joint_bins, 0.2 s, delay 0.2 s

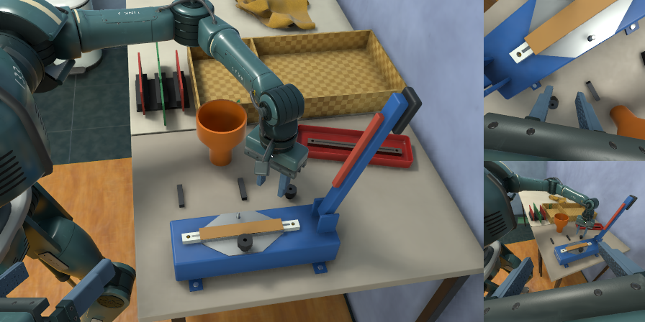R joints 18 60 31 126 -48 88 -46, 301 -243 359, 20 90 -39, 93 -5 37, 110. L joints 86 32 -87 84 -94 89 -65, 524 149 92, 0 -1 -100, -89 46 -1, 39. Torso joints 429. Base. Camera 517 -490 847, -6 67 -74, 99 13 4

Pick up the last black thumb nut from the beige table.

128 128 128 128 128 128 128 255 125 127 128 111 126 126 159 90 128 128 128 128
